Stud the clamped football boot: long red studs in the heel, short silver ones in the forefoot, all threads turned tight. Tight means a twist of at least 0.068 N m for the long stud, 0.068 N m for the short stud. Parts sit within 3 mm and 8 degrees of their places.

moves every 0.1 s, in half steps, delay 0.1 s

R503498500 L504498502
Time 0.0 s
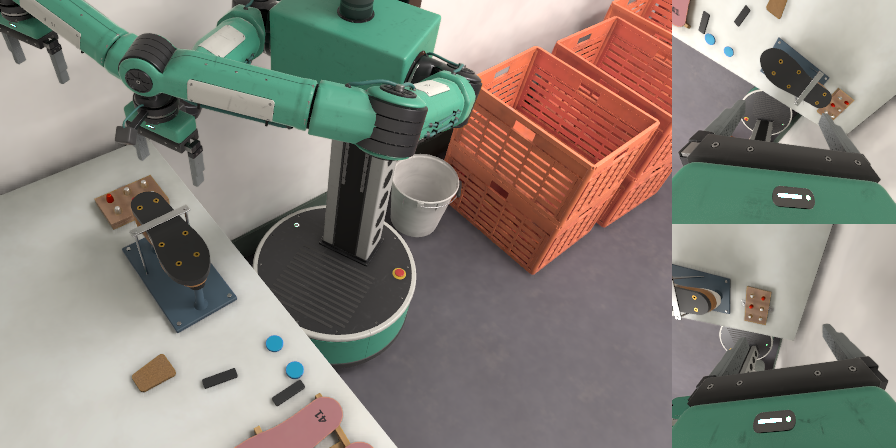C550 R364690500500600500412500547110e444667466 L442687433500600499412500548110e534644423

Re494510499
Re488528497
hold
hold
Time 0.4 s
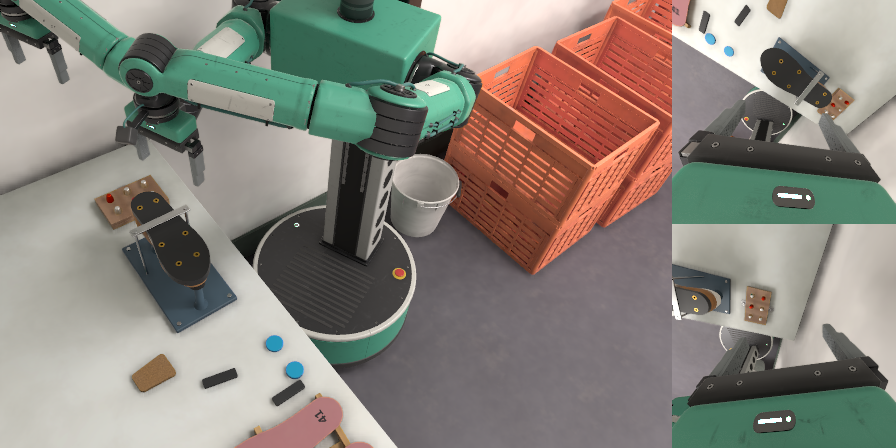C550 R364690500500600501412500547110e442669466 L442687433500600499412500548110e534644423

hold
hold
B499502502
B497509509
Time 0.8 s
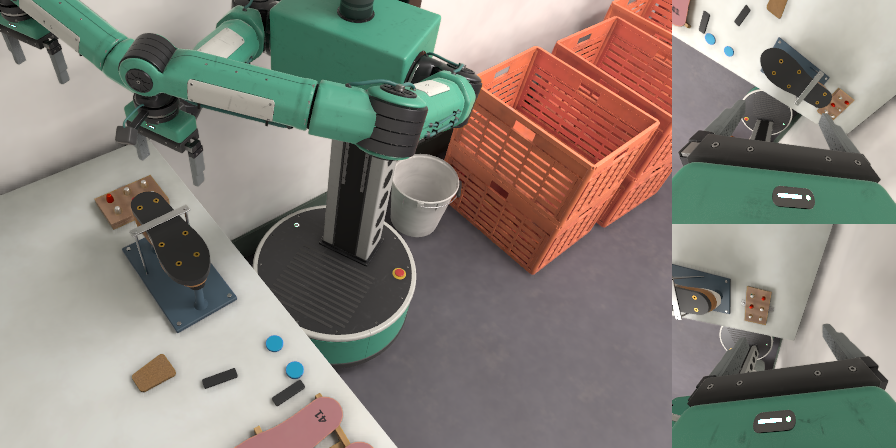C550 R364690500500600500412500547110e442670466 L442687433500600499412500548110e534644423

B494519519
B491530530
L515496496 B487540539
B484548547
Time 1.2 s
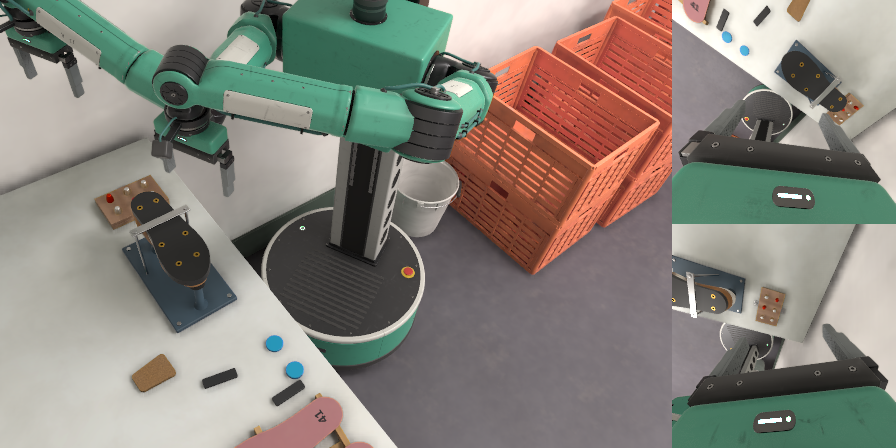C550 R378690487501600500409501541110e455670460 L460687425501600499409501542110e549644422

B482554553
B480558558
B478561562
R504496505 B478561562
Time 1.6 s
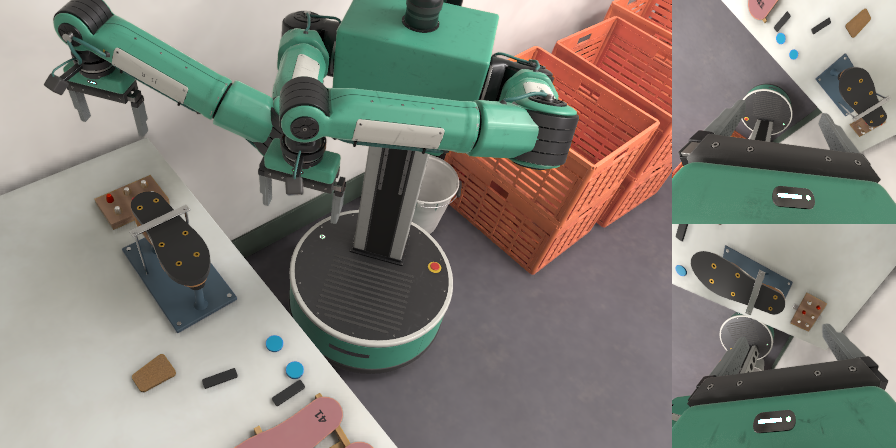C550 R416690458500600501403500525110e494670445 L507687411500600500403500526110e593644423

B478560562
B480557558
B482552553
B485546546
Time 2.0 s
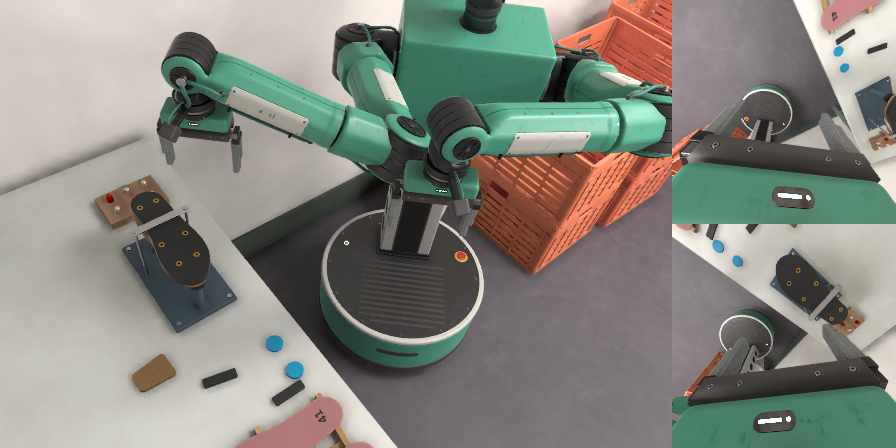C550 R461689436500600501400500507110e540670437 L560687406500600499400500508110e642644433

B488537537
B491528528
B494518518
hold
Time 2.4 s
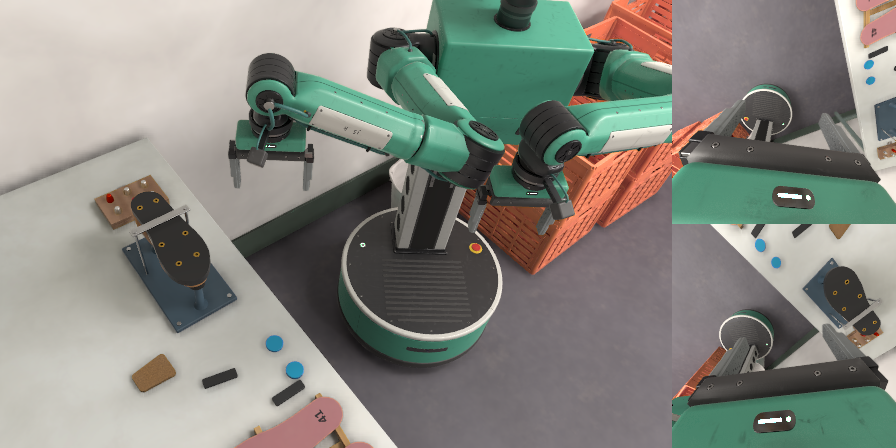C550 R489689427500600501400500496110e571670436 L591687407500600500400500497110e672644444

hold
hold
hold
hold
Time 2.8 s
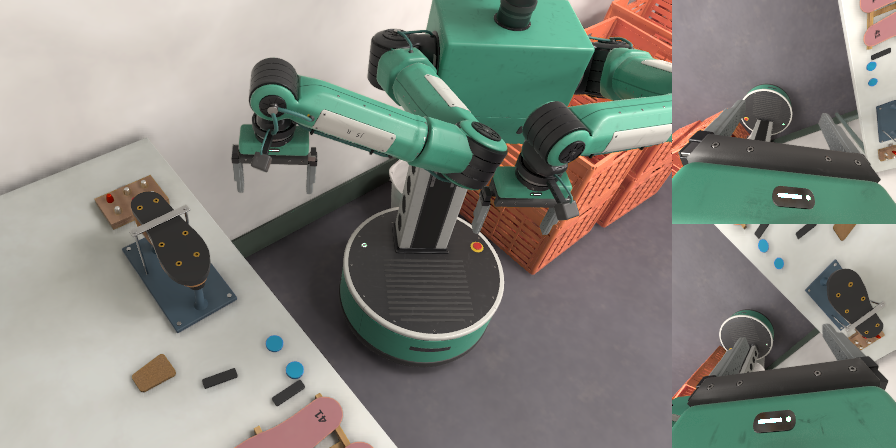C550 R489690426500600501400500496110e574670436 L590687407501600500400501497110e675644446

hold
hold
hold
hold
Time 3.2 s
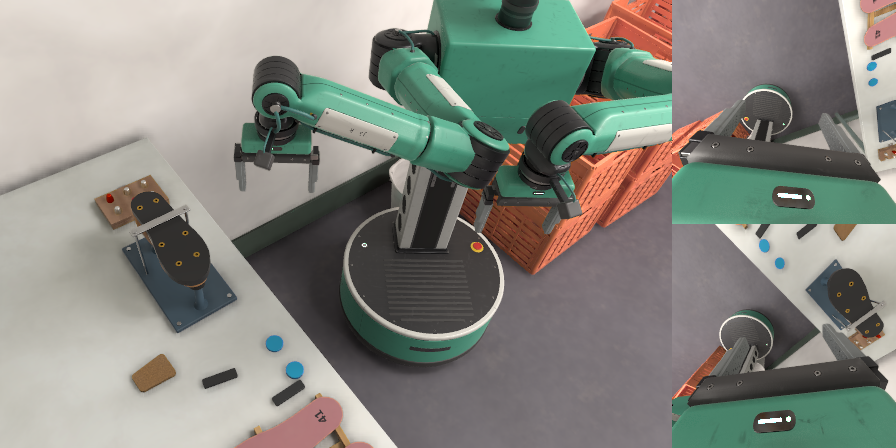C550 R490690426500600501400500496110e574670436 L591687407500600499400500497110e675644446

R486502511500484500460e494484502
R470508524498466501460e483476501
R446516538497450500460e464464500
R423522551500440500460e451440506
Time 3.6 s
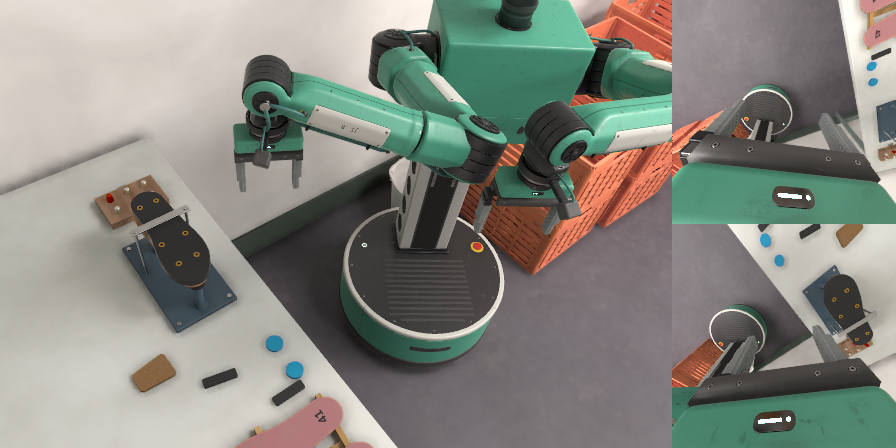C550 R485691429500600500402500479072e573667436 L591687407500600500400500497110e675644446

R411526558500436500463e435442505
R409526559500434500500e423466499
R406528559500434503500e413478500
R406528559500434503500
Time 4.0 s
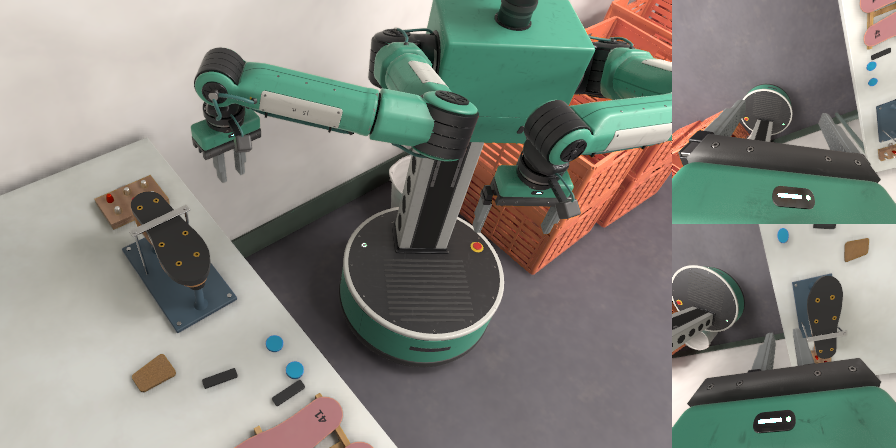C550 R465697441501600500424501435027e558656437 L591687407500600499400500497110e675644446

R407526560498436501500
R406526561500436500500
R407528560501436502500
R409528559500436503500
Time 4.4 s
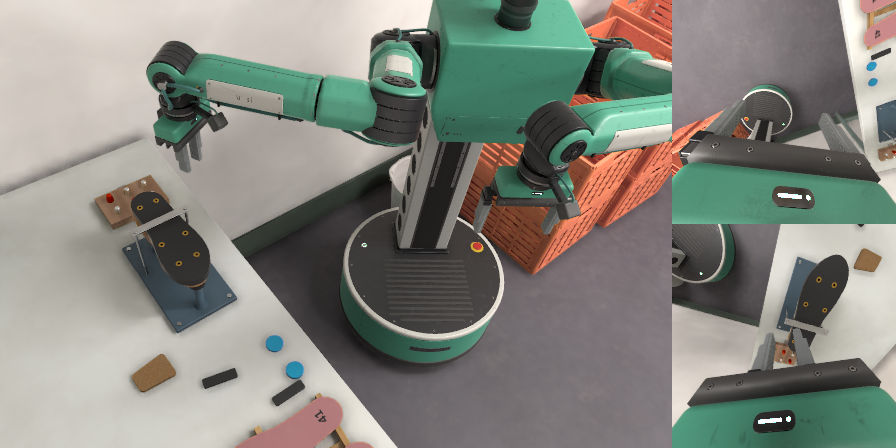C550 R444704454501600500464501407027e537651439 L591687407500600499400500497110e675644446

R406526559500434503500
R406526559498434501500
R407526560498436501500
R406528561498434501500
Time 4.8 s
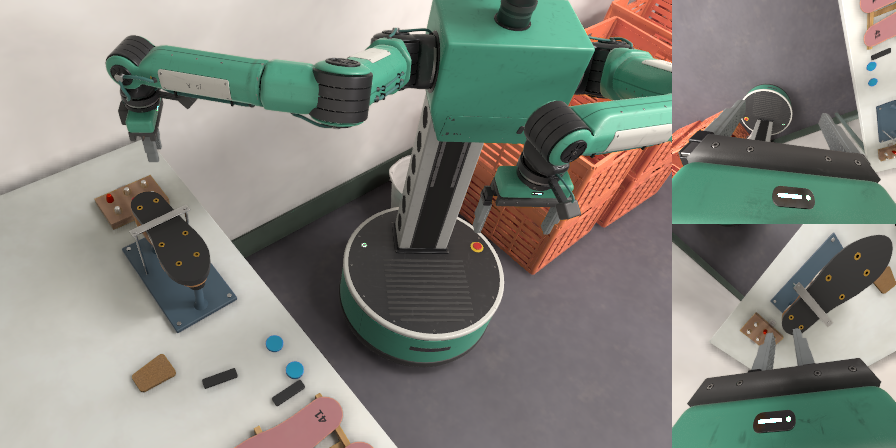C550 R423711466501600500513500401027e515648446 L591687407500600500400500497110e675644446

R406528559500434503500
R408530557500436503500
R414538555498436501500
R417552553498436501500
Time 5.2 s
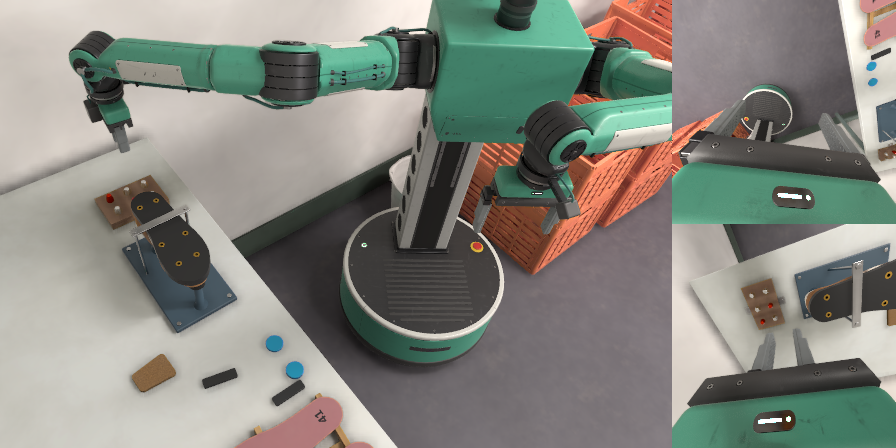C550 R402718479501600500558500419027e493649458 L591687407500600499400500497110e675644446

R426568548500436503500
R438582541500434503500
R455592530500434503500
R469600519498436501500 L504498502
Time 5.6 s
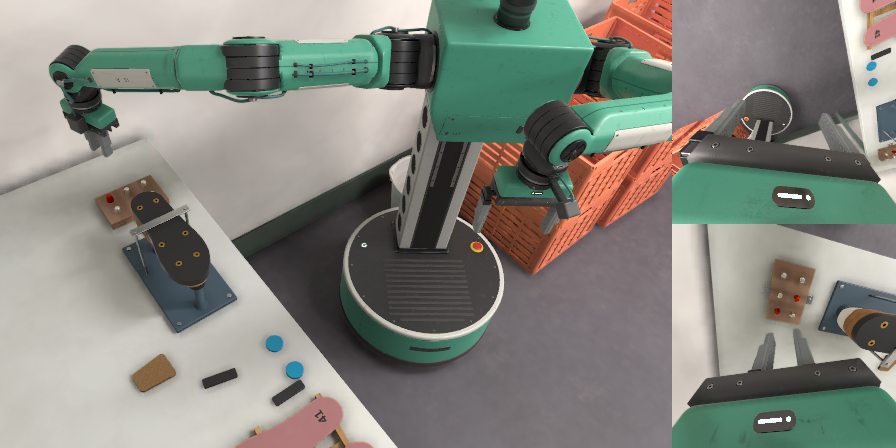C550 R386735488501600500590500456027e476656471 L591687407500600499400500497110e676644446

R483602511498436501500
R493596508500438503500
R501572504501448502500
R502546503500464500500
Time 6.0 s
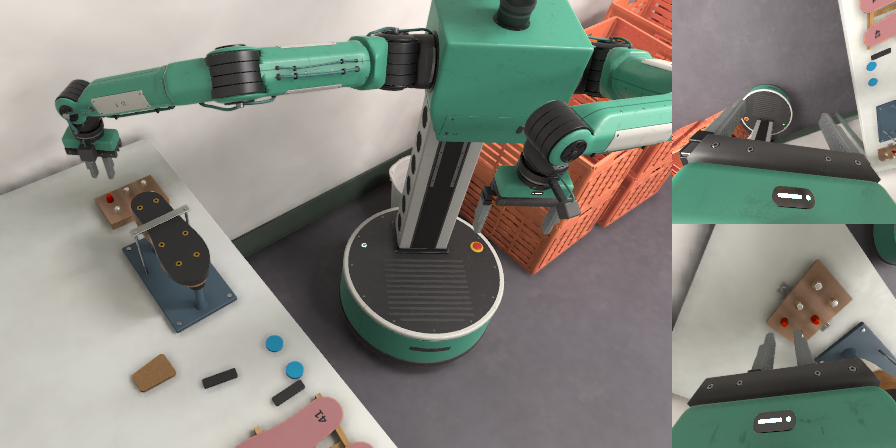C550 R382757490500600500600500502027e468666477 L591687407500600500400500497110e676644446

R503522500498482501500
R503504500498494501500
hold
R502496503
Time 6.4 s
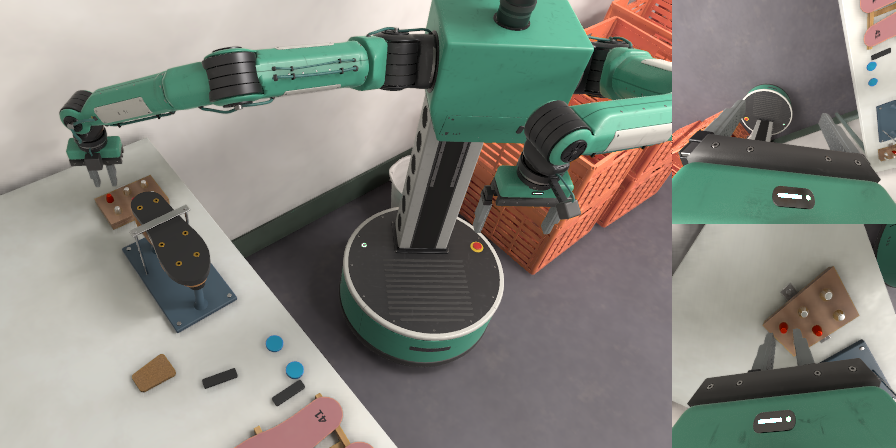C550 R382762490500600500599500515027e466668478 L591687407500600500400500497110e676644446

hold
hold
R502494503
R505494503
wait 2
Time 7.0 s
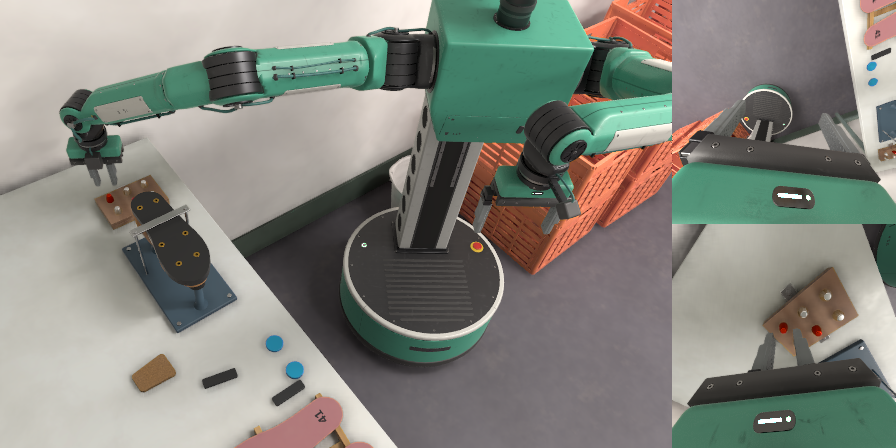C550 R382761490500600500599500515027e466668478 L591687407501600500400500497110e676644446

hold
R501504502
R500512500
R499522496
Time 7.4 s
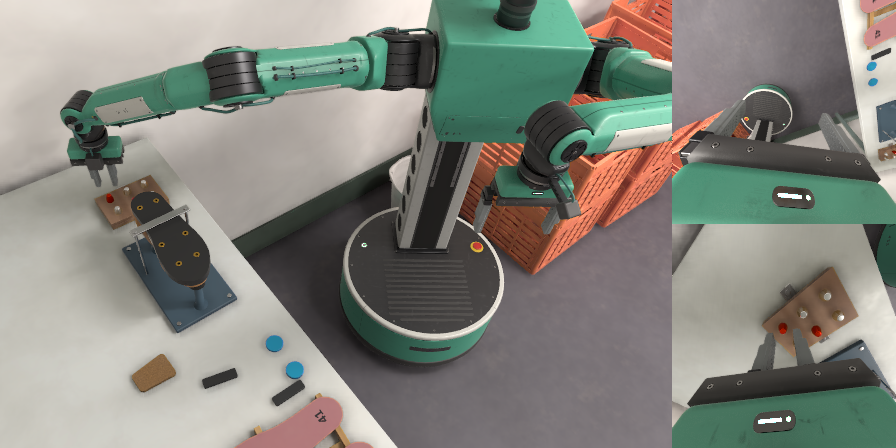C550 R383762490500600500599500515027e466668478 L591687407500600500400500497110e676644446

R499532493
R498538494
R500536497500500500500
R501528502
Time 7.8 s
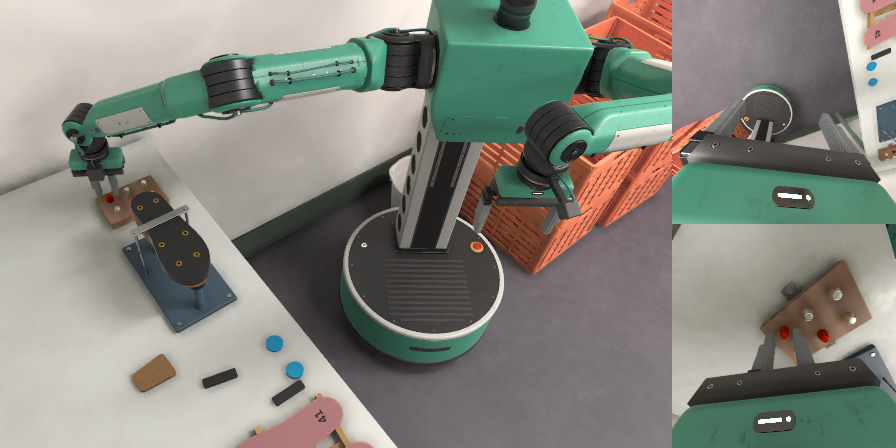C550 R382770489500600500599500515027e465673479 L591687407500600500400500497110e676644446

R501516502
R503504500
hold
R504496502500500500483
hold
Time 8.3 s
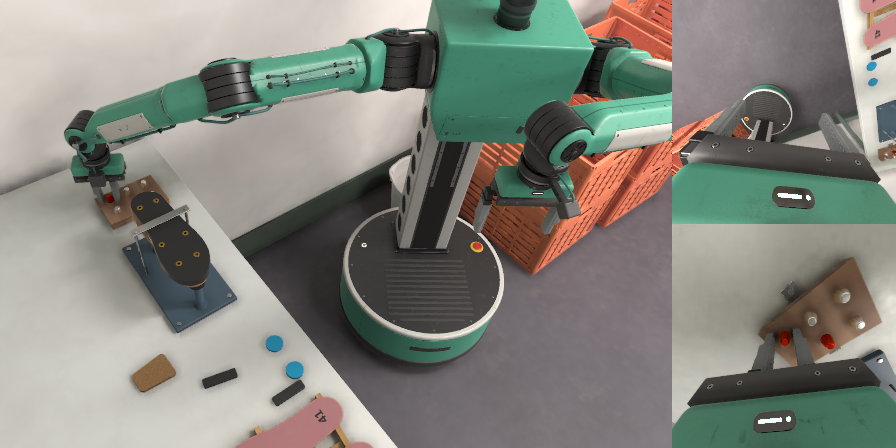C550 R382774488500600500599500515027e464675480 L591687407500600500400500497110e676644446

R501498502
hold
hold
hold
R502484503
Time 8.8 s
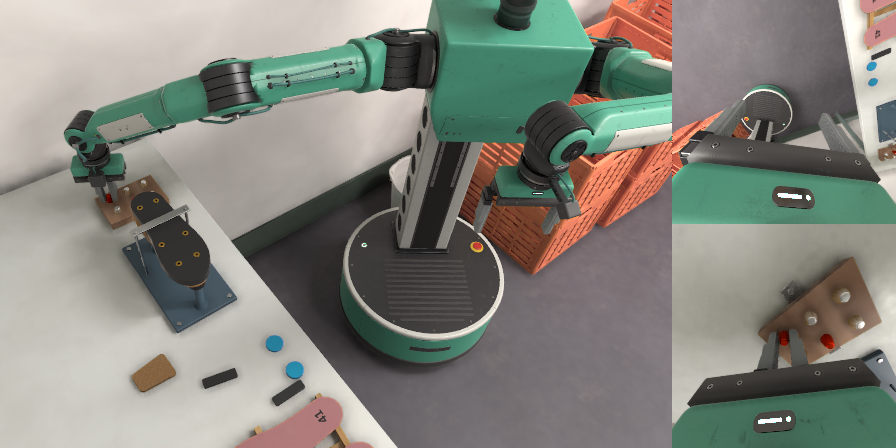C550 R382774488500600500599500515016e464676480 L591687407500600500400500497110e676644446

R502464503
R503436500
R503416500500498500500
R504400499500492500500
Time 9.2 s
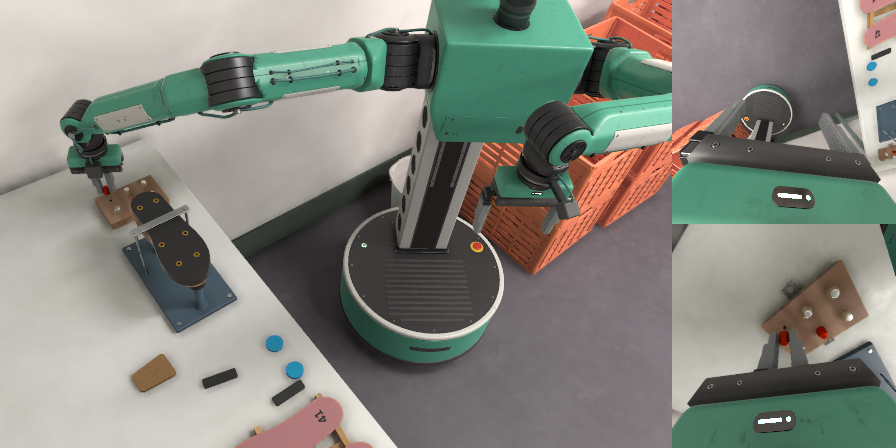C550 R382764488500600500599500515016e465671479 L591687407501600500400501497110e676644446

R507396499500484500500
R513394494500474500500
R524398489500468500500
R541406475500466500500
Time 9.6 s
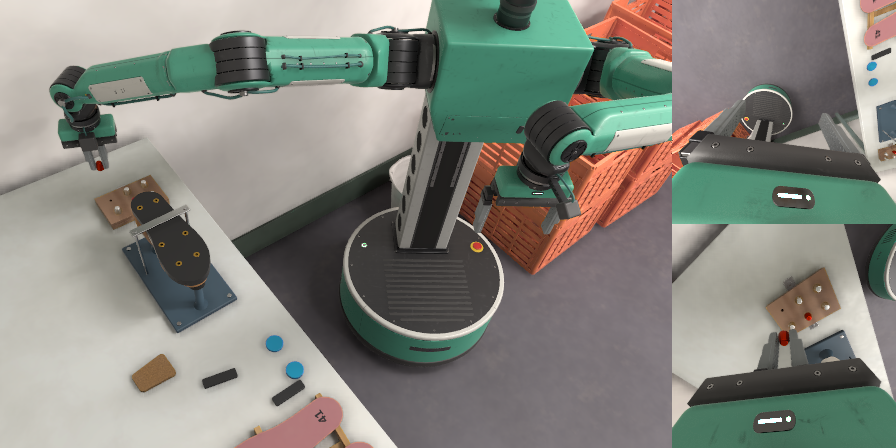C550 R384742487500600500596500530016e470658477 L591687407501600500400501497110e676644446

R557420463500466500500
R570440453502466499500
R579458445502466499500
R585476443500466500500
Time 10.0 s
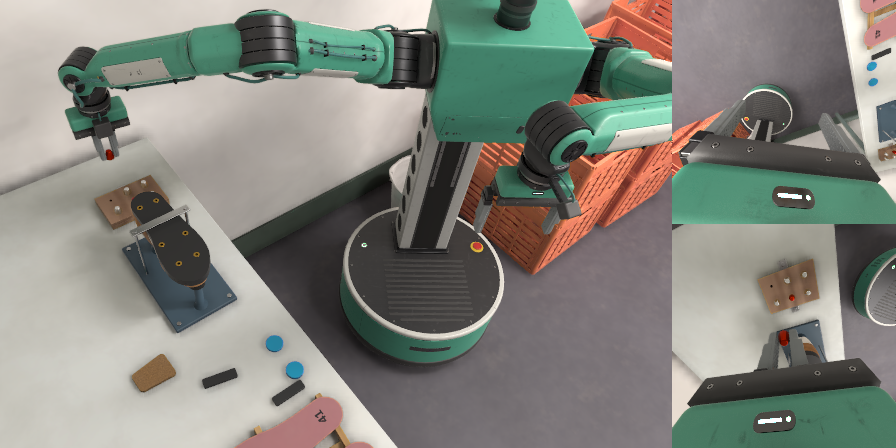C550 R397726478500600500585500553016e483644471 L591687407500600500400500497110e676644446

R587488442499468498500
R582500446499468498500
R571512451500468500500
R548520470500474500500
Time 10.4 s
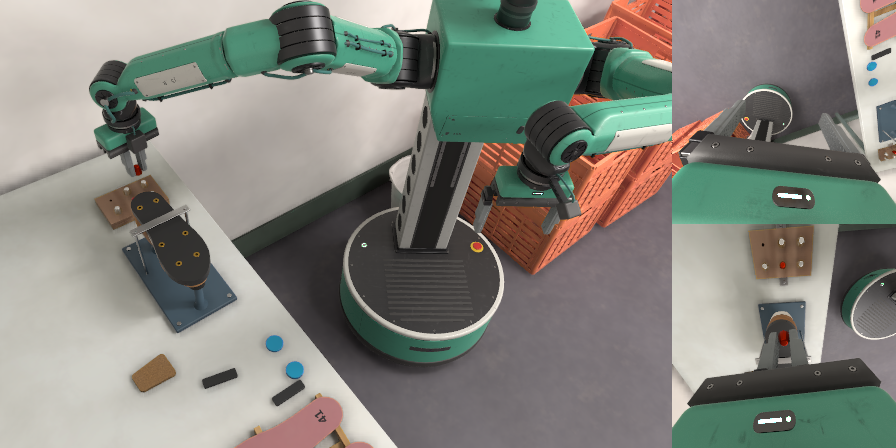C550 R414725465499600500568501573016e499635463 L591687407501600500400500497110e675644446

R524522486499482498500
R510514497499490498500
hold
hold
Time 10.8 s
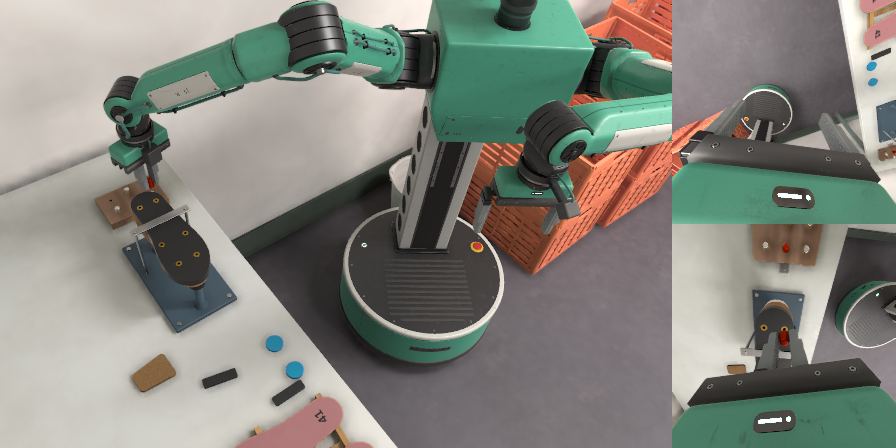C550 R419729462500600500559500581016e503634462 L591687407501600500400501497110e675644446

hold
hold
hold
R503506500
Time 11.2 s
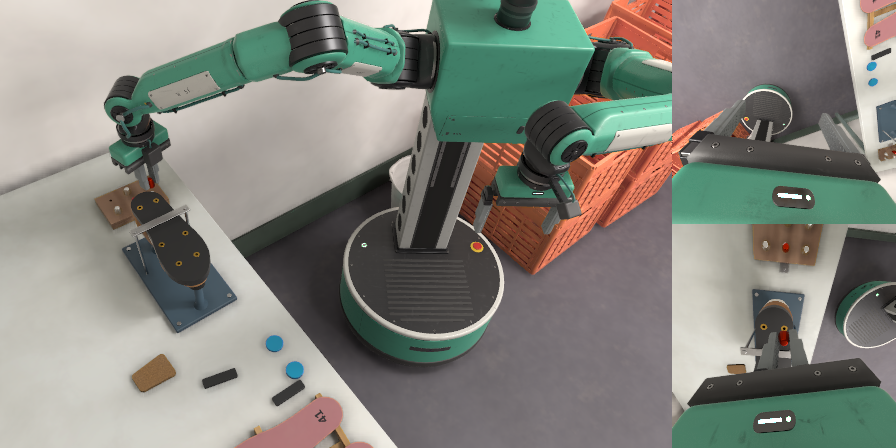C550 R419729462500600500559500580016e503633462 L591687407500600500400500497110e675644446

R506516498
R508520497
R506522498
R507522499
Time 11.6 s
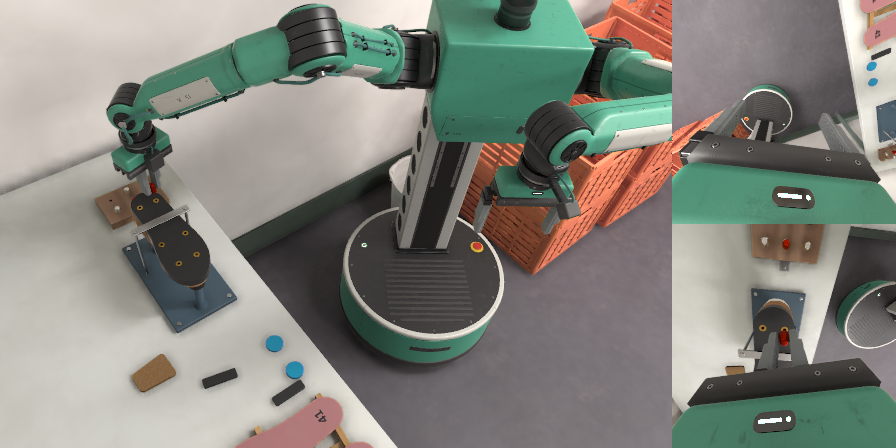C550 R420733461500600500559500580016e502635461 L591687407500600500400500497110e675644446

R506520501
R503514500
R503510500
R501508502
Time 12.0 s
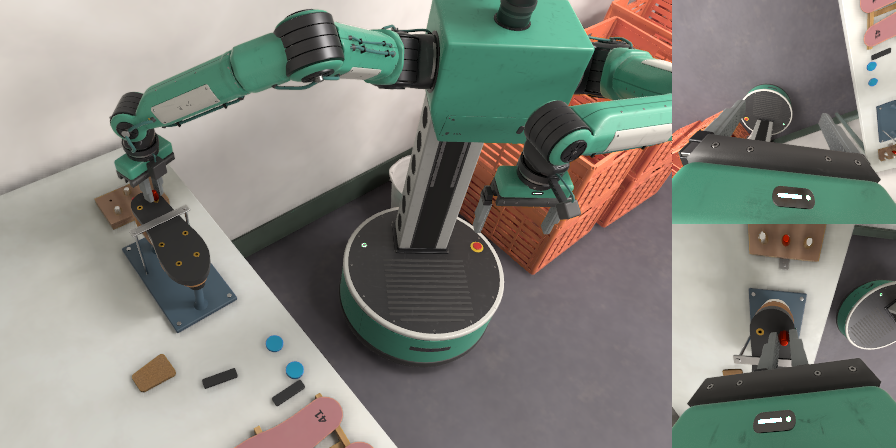C550 R421738461500600500559500580016e501637460 L591687407500600500400500497110e675644446

R502506503
hold
hold
R501502502500526500500
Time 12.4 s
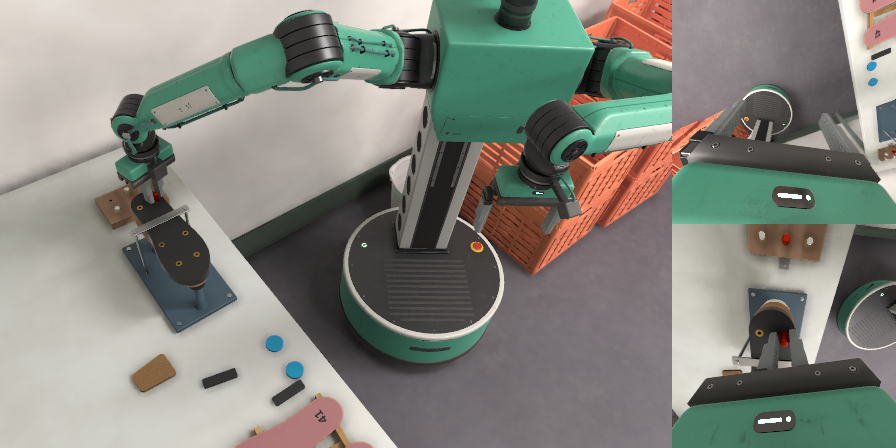C550 R421738461500600500559500580016e501637460 L591687407500600499400500497110e675644446

R501502502500554500500
R501502502500580500500
R501502502500600500500
R500502503503610500500
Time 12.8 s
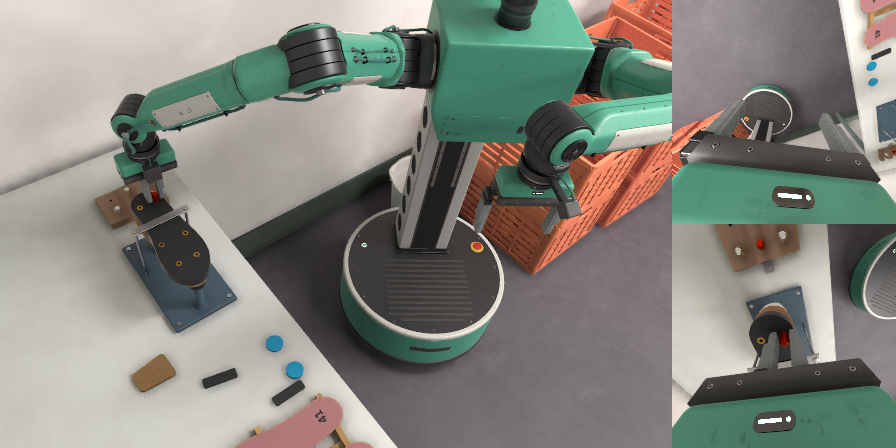C550 R421739461500600499589500545016e503641456 L591687407500600499400500497110e675644446

R498500501503612500500
R498500501501612502500
R497500500500610503500
R496500501500612503500
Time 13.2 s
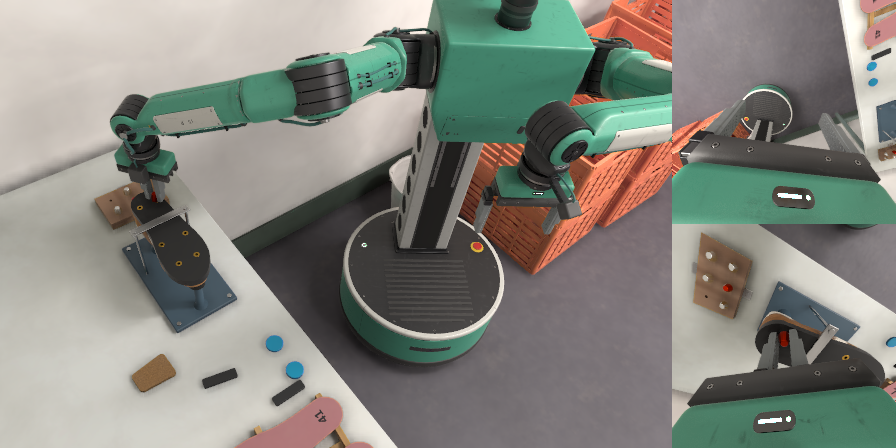C550 R421739461501600500593499464016e506649450 L591687407500600500400500497110e675644446

R496500501500612503500
R494500502501612502500
R494500502501612502500
R494500502502612503500
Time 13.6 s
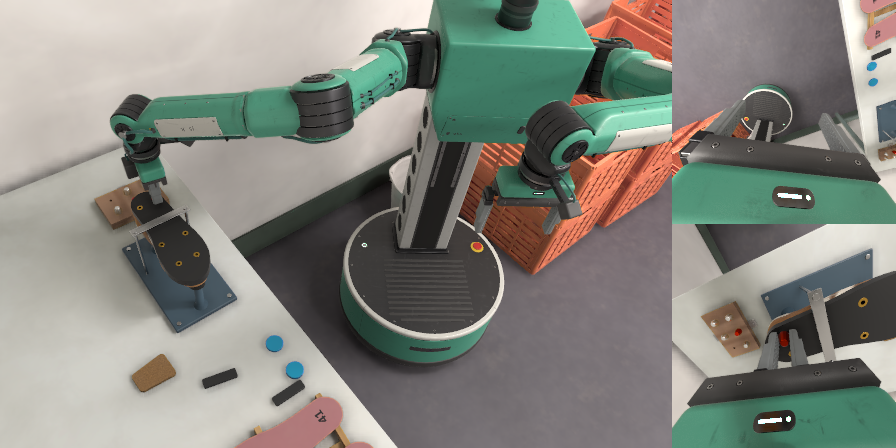C550 R422739460502600500536499407017e507657446 L592687407500600500400500497110e675644446

R495500504502612503500
R495500504502612503500
R494498505500610503500
R494498505500612503500
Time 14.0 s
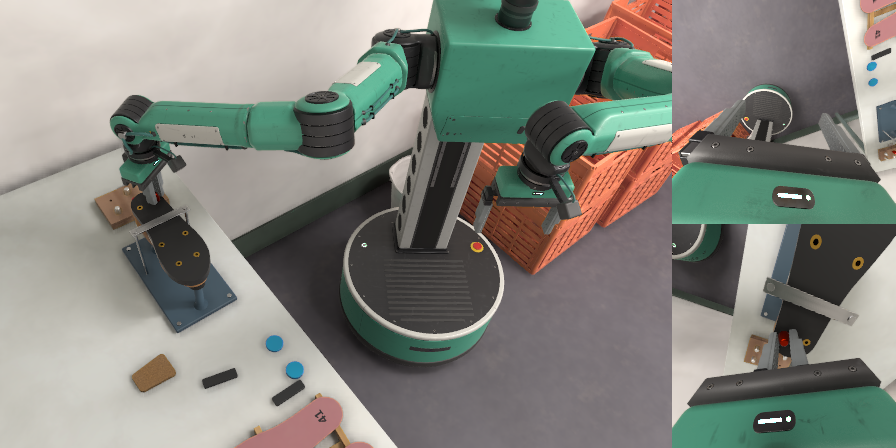C550 R422739460501600500455500411016e509663443 L591687407500600500400500497110e675644446

R495498507501612502500
R495498507501610502500
R495498507501612502500
R495498507501612502500
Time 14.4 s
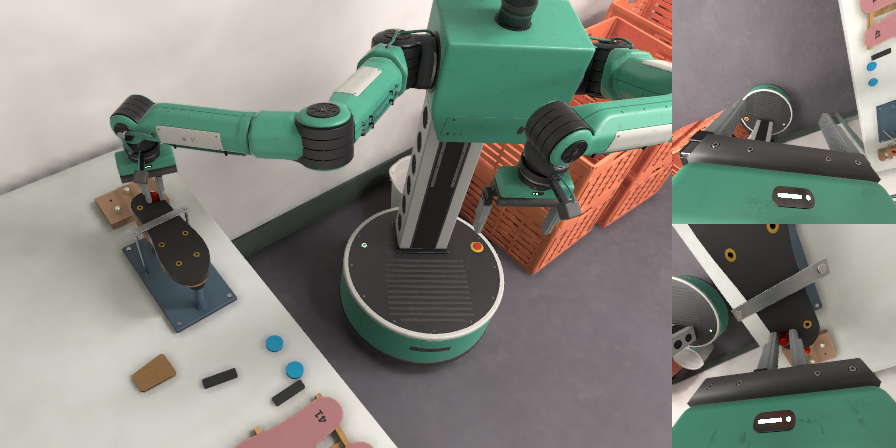C550 R421739460501600499404501473016e509669441 L591687407500600500400500497110e675644446

R495498507503612500500
R497498505503612500500
R497498505501612502500
R497498505501604502500
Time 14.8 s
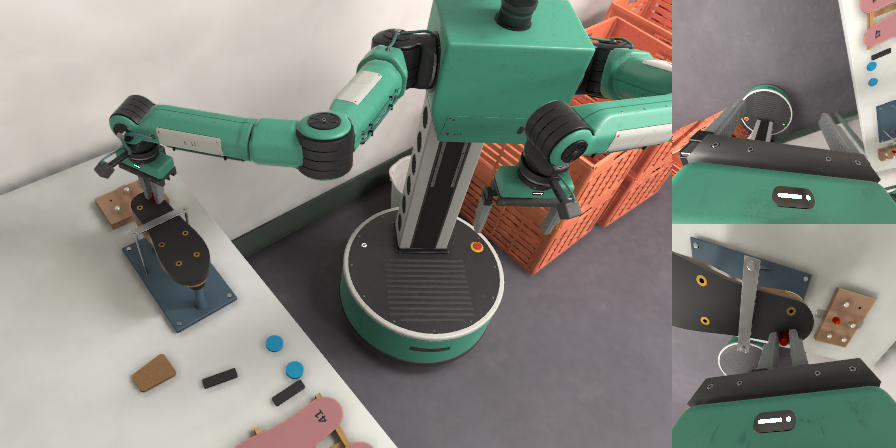C550 R421739460501600499416501554016e510673440 L591687407500600500400500497110e675644446

R497498505501592502500
R497498505501560502500
R497498505501528502500
R497498505501512502500
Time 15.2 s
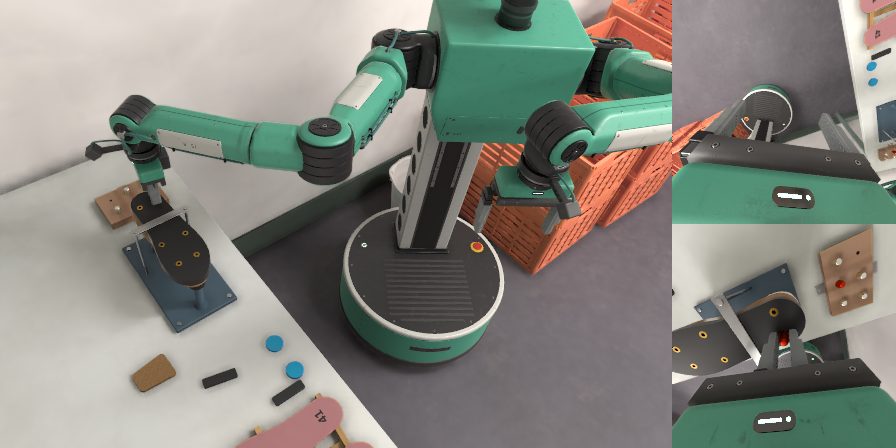C550 R421739460501600499457501590016e510676440 L591687407500600500400500497110e675644446

hold
hold
R499500506
R501502504501494502510
R501504504501470502508
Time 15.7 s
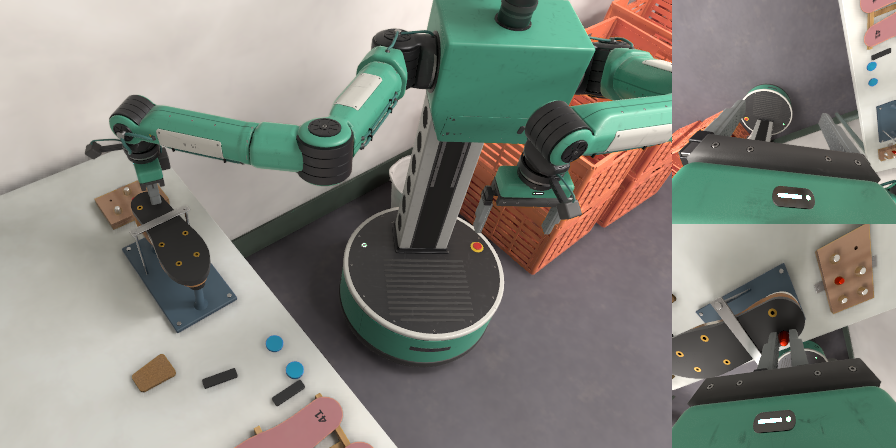C550 R421739460501600499460501592016e510676439 L591687407500600500400500497110e675644446

R501502504501442502500
R504496502500416503500
R506494501498398501500
R503494500500392500500e498482504
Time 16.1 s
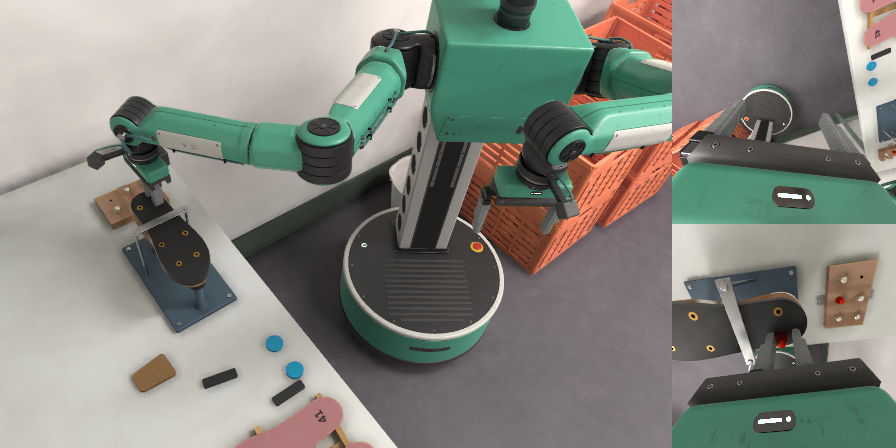C550 R421740461500600500427500568024e510675439 L591687407501600500400501497110e675644446

R500496503501390502500
R500498503500390500500
R501498502500390500500
R501496502500390500500
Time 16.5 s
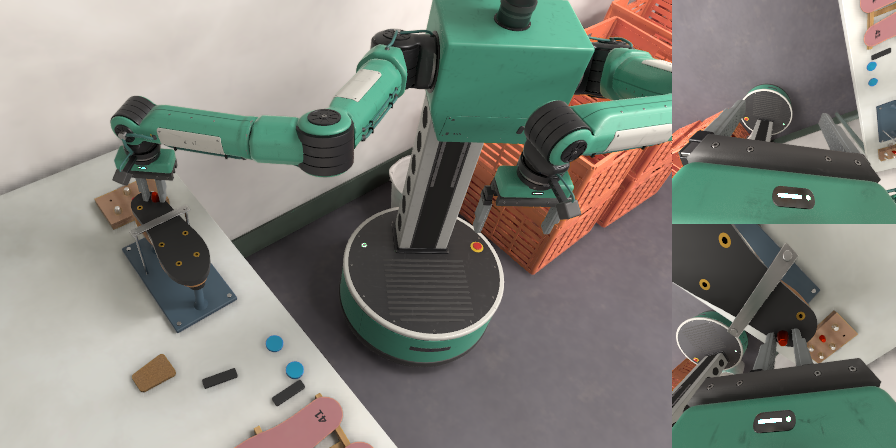C550 R421740461500600500400500492024e510671440 L591687407500600500400500497110e675644446

R504496502500390500500
R502496503498390501500
R502496503498390501500
R502496503500390500500e496476508
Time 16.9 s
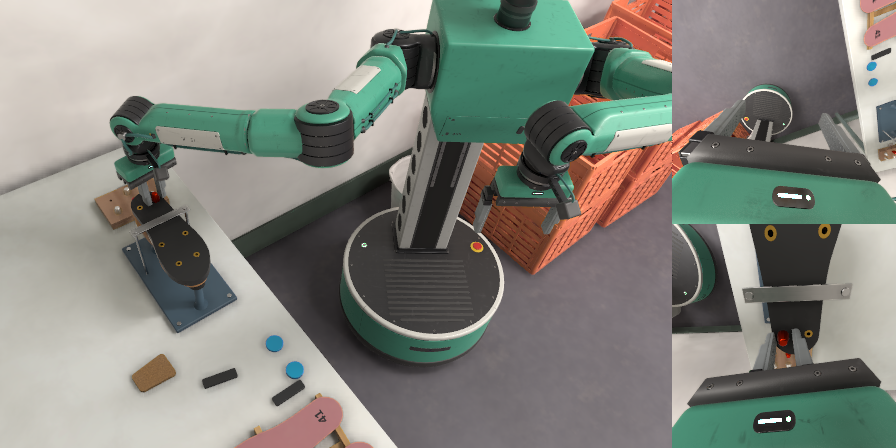C550 R421740460500600500439500421024e509666442 L591687407500600500400500497110e675644446

R501496502501390502500
R501498502500388500500
R502498503500390500500
R502496503498392501500
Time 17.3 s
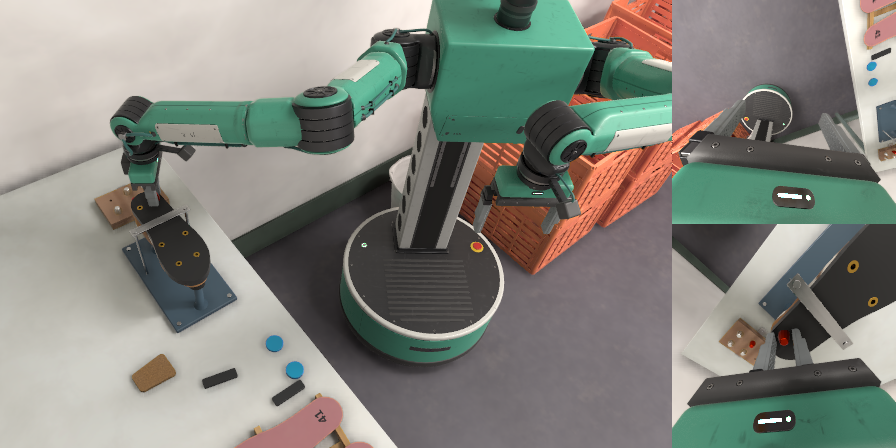C550 R421739460500600500518500402024e509661444 L591687407500600500400500497110e675644446

R502496503498390501500
R501496502500390500500e489466519
R501496502500390500500
R501496502500390500500
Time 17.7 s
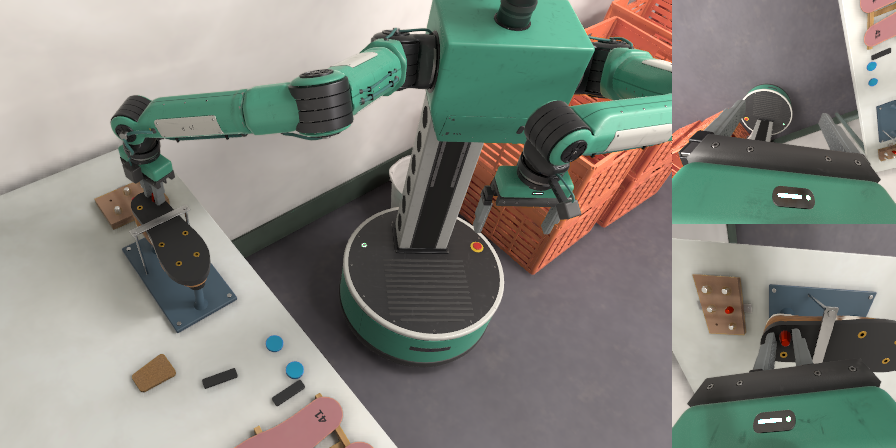C550 R421739461500600500585500447024e507653447 L591687407500600500400500497110e675644446

R502498503500390500500
R501496502500390500500
R501496502500390500500
R504496502499396498500
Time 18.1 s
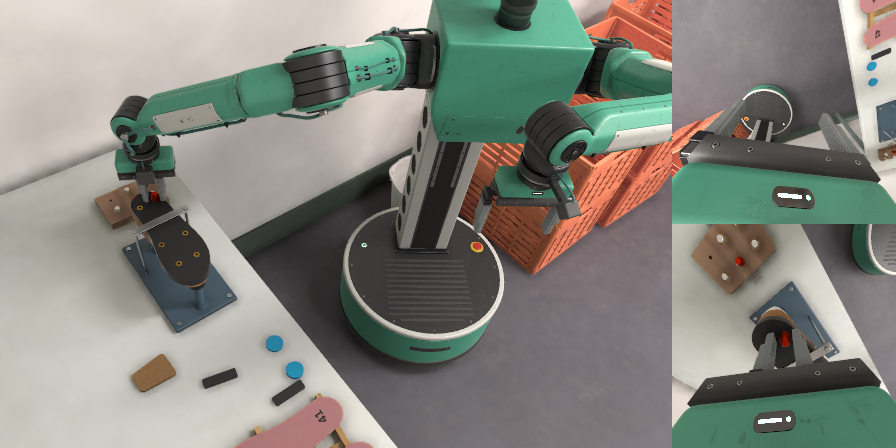C550 R421739461500600500596500528024e505645452 L591687407500600500400500497110e675644446

R504496502499408498500
R501496502498444501500
hold
R504498502500498500500
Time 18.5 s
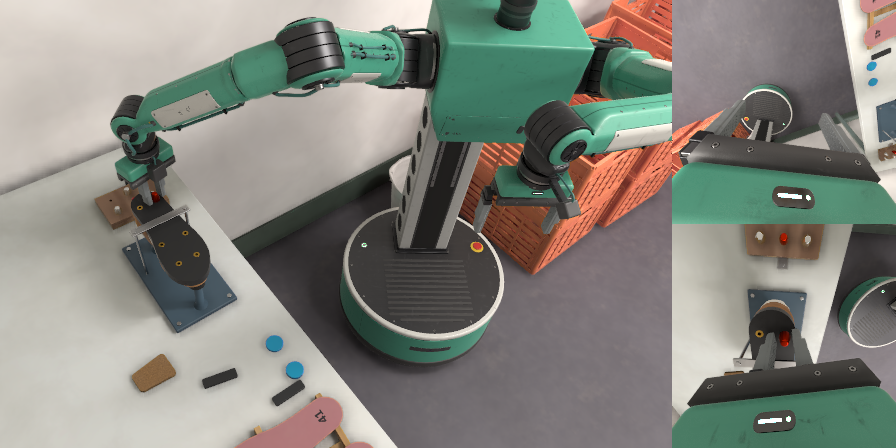C550 R421739461500600500560500580024e502639458 L591687407500600500400500497110e675644446

hold
R502498503500504500486
R501496502500526500500
R501496502500552500500
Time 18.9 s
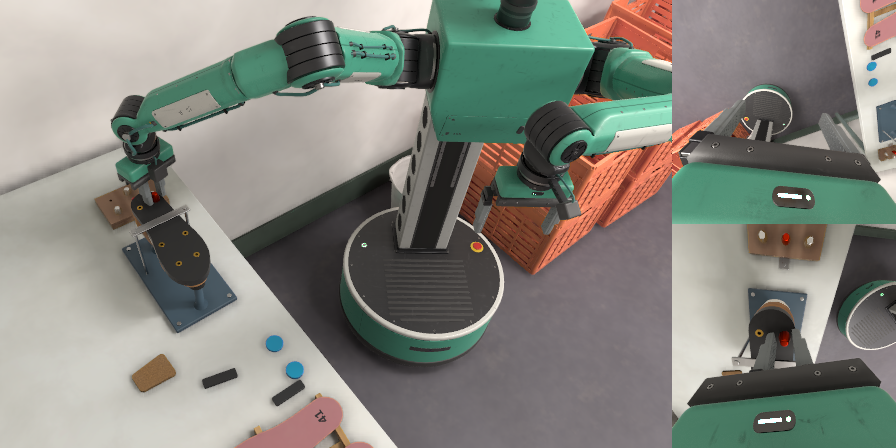C550 R421739461500600500560500580017e502639458 L591687407500600500400500497110e675644445

R501496502500580500500
R501496502500600500493
R501496502501610502500
R498496501501610502500
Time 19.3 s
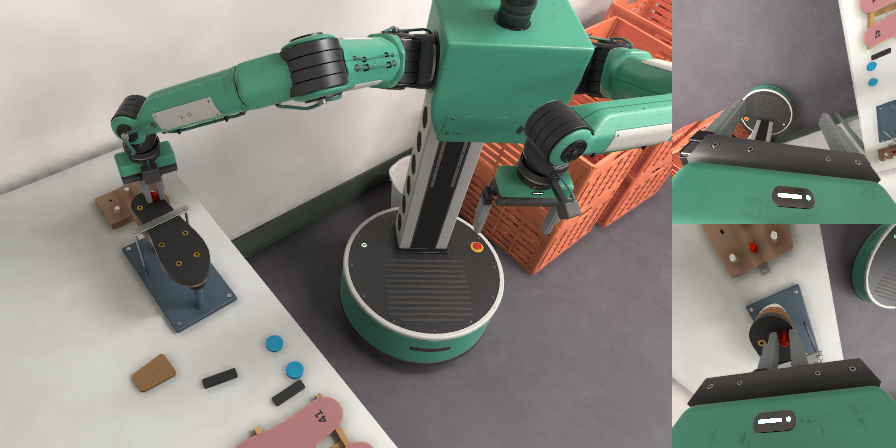C550 R421739461500600500593500535016e504644453 L591687407500600500400500497110e675644446

R498498501500610500500
R498498501500610500500
R498498501501610502500
R498498501501612502500
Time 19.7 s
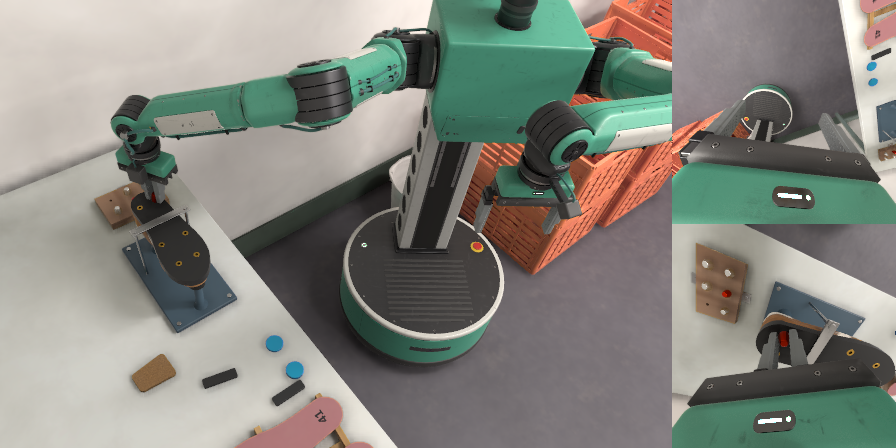C550 R421739461501600500589499455016e507652448 L591687407500600500400500497110e675644446

R498498501500612503500
R497498502500610503500
R497498502501610502500
R497498502501610502500
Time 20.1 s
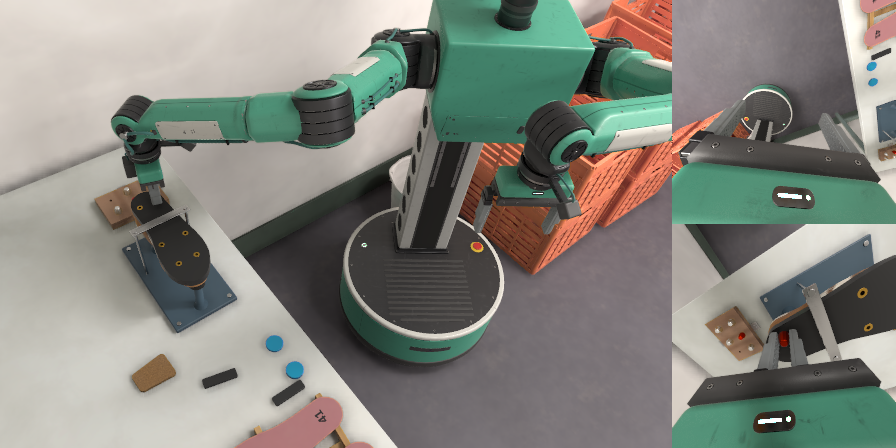C550 R422739460501600500526500403016e509660444 L591687407500600500400500497110e675644446

R497498502501612502500
R497498502501612502500
R498498504501610502500
R498498504501612502500
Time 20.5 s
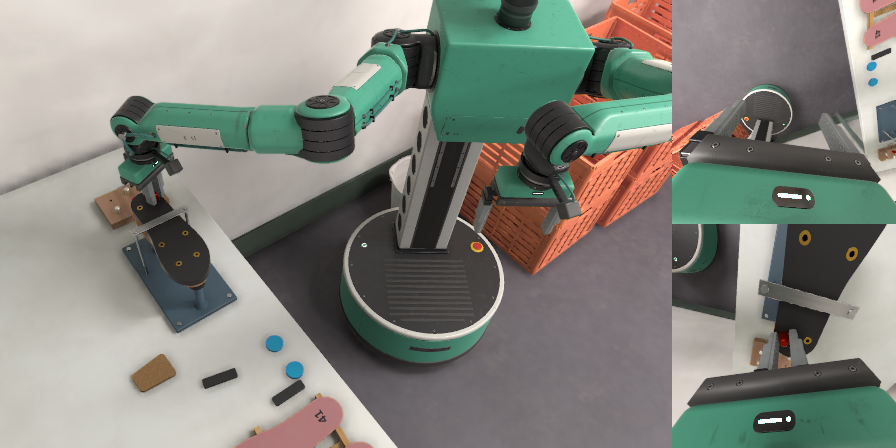C550 R422739460501600500446500416016e509666442 L591687407500600500400500497110e675644446

R498498504501612502500
R498498504501610502500
R498498504501610502500
R499498506500610500500
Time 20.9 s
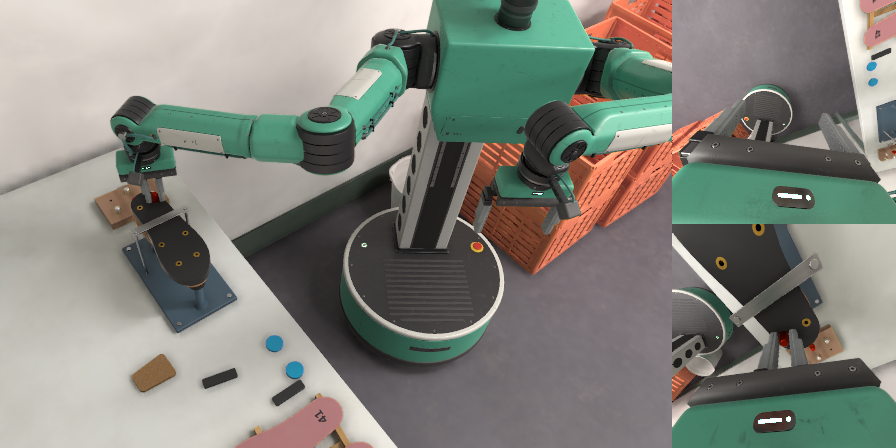C550 R421740460500600500401500484016e510671440 L591687407500600500400500497110e675644446

R499498506500612500500
R499498506500610500500
R501498504500604500500
R501498504500592500500
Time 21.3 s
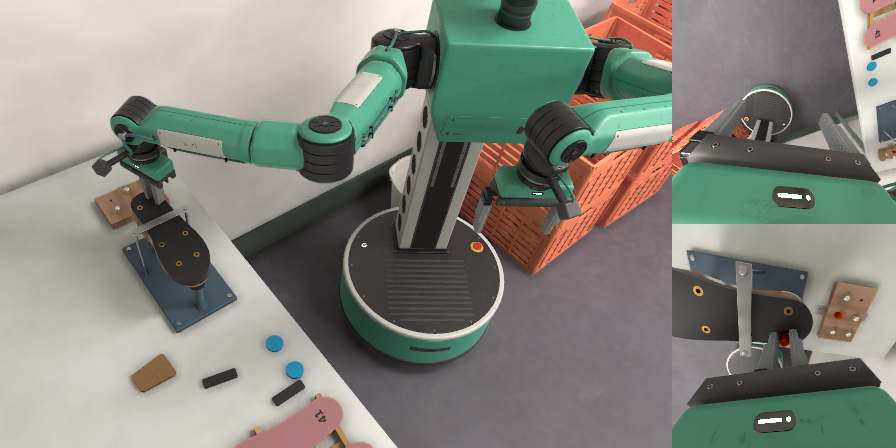C550 R421740460500600499422500563016e510675439 L591687407500600500400500497110e675644446

R501498504500560500500
R501498504500522500510
R501498504500480500508
R501498504500444500500
